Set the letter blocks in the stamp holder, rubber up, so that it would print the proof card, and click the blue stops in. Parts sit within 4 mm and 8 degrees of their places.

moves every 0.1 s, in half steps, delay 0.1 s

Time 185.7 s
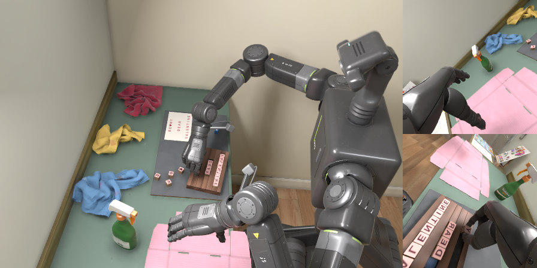C544 R516742444500600499476499403006t515531624i516559625m507545563r490542556l478541551e567671525 L514685350500600500598500479096t515512623i521394624m504394625r487393622l472396602e570686292

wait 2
Rt502510497i502491497
Rt500503499i500497499
Rt500499500i500501500
Rt500499500
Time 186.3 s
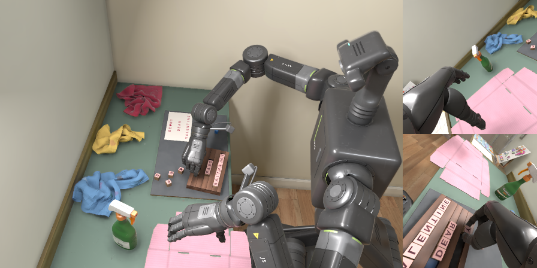C544 R516743444500600499476499403007t515530624i516559626m507545563r490543556l478541551e567671525 L514685350500600500598500479096t515512623i521394624m504394625r487393622l472396602e570686292

Rt500498500i500502500
Rt500498500i499502500
Rt500494500i499507500m500500502r500499502l500499502
Rt500496500r500498503
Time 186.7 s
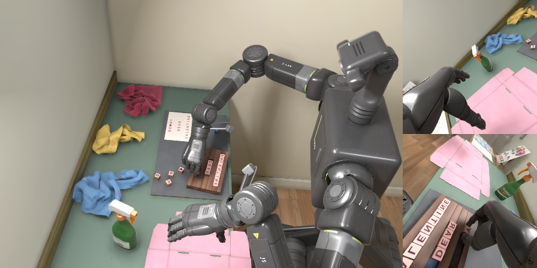C544 R516743444500600499476499403010t515528624i516561626m507545563r490543556l478541551e567671525 L514685350500600500598500479096t515512623i521394624m504394625r487393622l472396602e570686292

Rt500499500m500499507r500498506l501498505
Rm500499504r500500504l501499503
Rr500500503
Rm499500502r500500502l500500502
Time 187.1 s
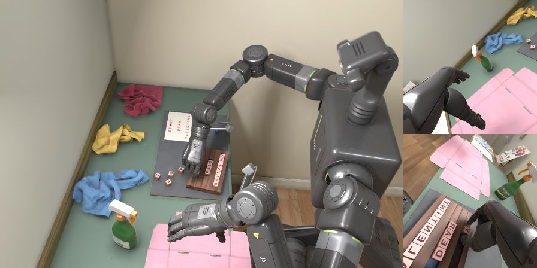C544 R516743444500600499476499403015t515526625i515568626m507544569r490541562l479539556e567671525 L514685350500600500598500479096t515512623i521394624m504394625r487393622l472396602e570686292

Rr500500502
Rr500500502
R502496502m500500502r500500502l500500502
R502484502m500500502
R500472502m500500502r500500501
R492462501m500500502l501500501
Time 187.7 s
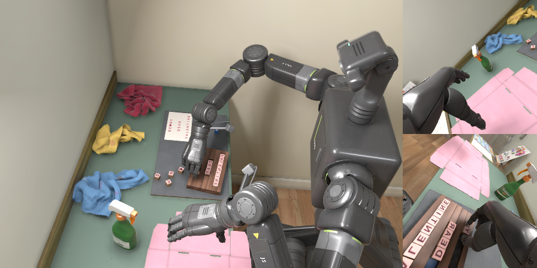C544 R516741444500600499476499403015t515526625i515568626m506543572r490541565l478539559e567671525 L514685350500600500598500479096t515512623i521394624m504394625r487393622l472396602e570686292

R478464499500502500500m500500502
R449476497500506500500e479490475
R421488494500510500500e466500458
R400496493500512500500e458508443
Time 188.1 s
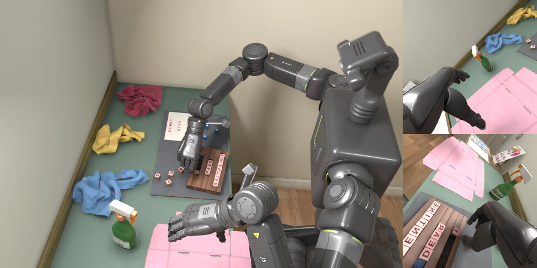C544 R510736443499600499473499404015t515526625i515568626m506543574r490541566l479539560e565669524 L515685350500600500598500479096t515512623i521394624m504394625r487393622l472396602e570686292

R392500490500512500500e455518431
R390504490502512500500e453520419
R398514491502512500500e459526417
R423518494500510502500e469524429
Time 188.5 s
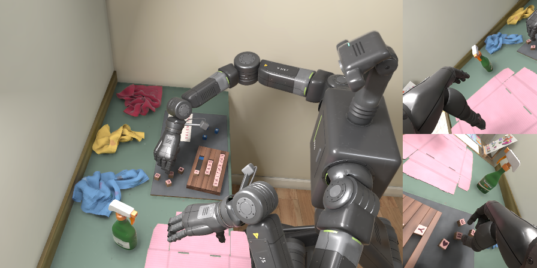C544 R487737441501600500465500406015t515526625i515568626m506543574r490541566l479539560e555672507 L514685350500600500598500479096t515512623i521394624m504394625r487393622l472396602e569686292

R449520497500506502500
R478512501
hold
R500498502
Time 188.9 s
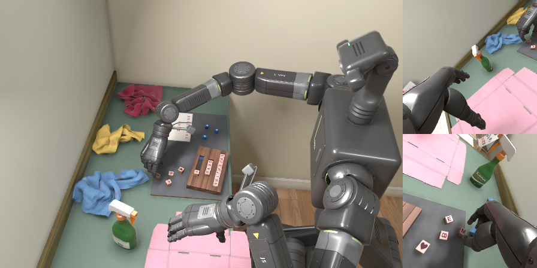C544 R480740440500600500463500407015t515526625i515568626m506543574r490541566l479539560e553675500 L514685350500600500598500479096t515512623i521394624m504394625r487393622l472396602e570686292

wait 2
R502504500
R502514500
R502524502
R502526502
